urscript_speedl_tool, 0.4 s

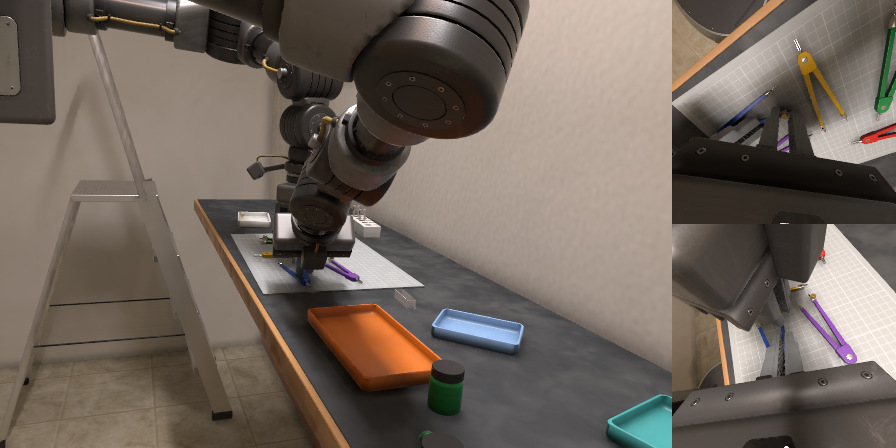R -33 238 797, -12 67 73, 99 0 17, 5. L -40 236 844, 0 100 0, 41 -1 91, 14. Base. Camera 257, 1 21 98, 100 -6 0

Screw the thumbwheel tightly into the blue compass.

speedl(in_tool([0.000, 0.000, 0.000, 0.00, 0.00, 0.00]), a=5) # right
rq_move(254) # right
speedl(in_tool([0.000, -0.001, 0.000, 0.01, -0.01, -1.13]), a=5) # left
rq_move(223) # left
set_base([0.000, 0.000, 0.000])
